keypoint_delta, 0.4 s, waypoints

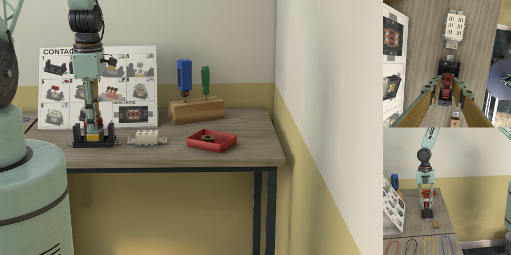R -326 569 1787, 0 100 0, -2 0 -100, 32. Base. Camera 637, -1 31 95, 100 2 0

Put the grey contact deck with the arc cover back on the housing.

R500494500500499514500499486 B500500500
